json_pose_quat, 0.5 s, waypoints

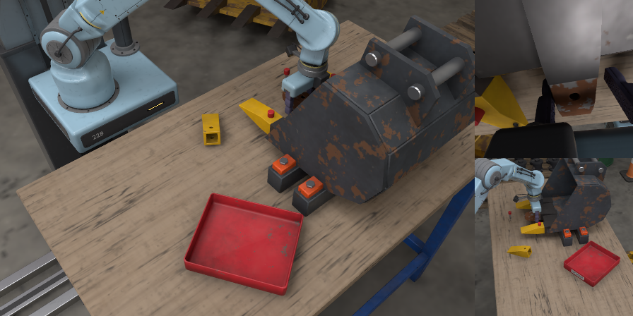R 519 381 59, 0 -1 -100, 0 -100 1, 58. Camera 1068 -290 803, -51 42 -75, 63 77 0
{"arm": {"position": [0.519, 0.381, 0.059], "rotation": [0.003, 1.000, 0.000, -0.002], "gripper": 0.058}}

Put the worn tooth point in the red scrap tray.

{"arm": {"position": [0.519, 0.380, 0.057], "gripper": 0.019}}
